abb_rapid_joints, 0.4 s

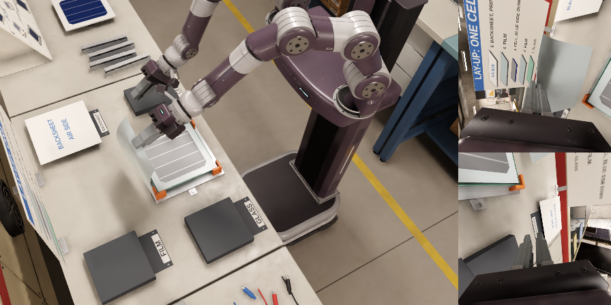R joints 4 16 67 73 -8 -29 94, 583 -216 109, 79 0 -61, 61 -1 79, 12. L joints -20 27 41 72 40 -28 62, 669 41 225, 89 0 -45, -45 0 -89, 2. Torso joints 820. Base. Camera 821 719 1189, -30 -47 -83, -88 48 5
T_ROB_R: MoveAbsJ [4.4,16.1,67.0,73.2,-7.7,-28.6,94.3], vmax, fine, tool0;
T_ROB_R: g_MoveTo 12.0;
T_ROB_L: MoveAbsJ [-19.8,27.5,40.7,71.9,40.0,-28.0,62.4], vmax, fine, tool0;
T_ROB_L: g_MoveTo 1.7;
Set_torso [820.1];
Set_base [0.0,0.0,0.0];

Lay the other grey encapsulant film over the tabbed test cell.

T_ROB_R: MoveAbsJ [7.7,39.4,57.1,53.6,-14.1,-27.0,98.4], vmax, fine, tool0;
T_ROB_L: MoveAbsJ [-25.8,30.0,37.2,73.1,50.6,-29.7,56.1], vmax, fine, tool0;
T_ROB_L: g_MoveTo 0.0;
Set_base [0.0,0.1,0.0];
